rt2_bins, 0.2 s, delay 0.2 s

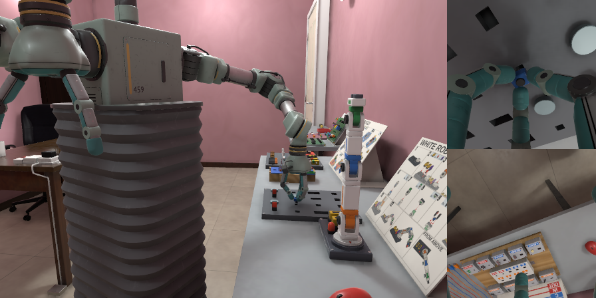R 329 -380 349, 0 0 -100, 49 87 0, 142, tips 0 -82 147, 71 41 147, -71 41 147. L 389 385 49, 0 0 -100, -91 -42 0, 15, tips 0 15 146, 15 -8 146, -13 -9 147. Base. Camera 763 -602 413, -56 81 -18, 82 57 -2

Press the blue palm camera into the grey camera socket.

0 128 128 128 128 128 128 0 128 128 128 128 128 128 128 128 128 135 122 162 128 128 128 254 128 128 128 128 128 128 128 128 128 128 128 128
